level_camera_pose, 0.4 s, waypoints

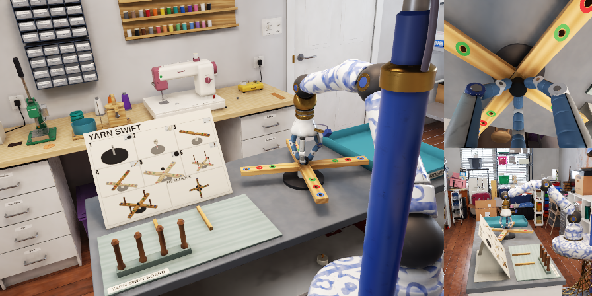R 239 553 1079, 0 100 -1, -99 0 -16, 26, tips 0 -21 145, 19 10 146, -18 11 146. Base. Camera 641, -3 42 91, 100 8 0
R560638520500600499401500484026t500500500i500500500m500500500 B500500500

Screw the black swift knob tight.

R560638520500600499429501570011t500514493i480491489m518487489
